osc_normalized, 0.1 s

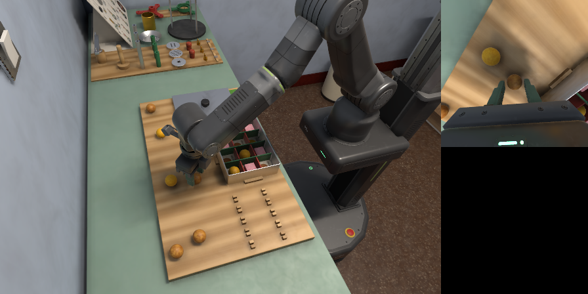R 638 75 54, 0 0 -100, -71 -71 0, 41. Base. Camera 721 536 749, -21 -61 -77, -96 28 3

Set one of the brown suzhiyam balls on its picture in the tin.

[0.000, 0.003, 0.000, -0.004, -0.012, 0.000, 0.30, 0.000, 0.000, 0.000]
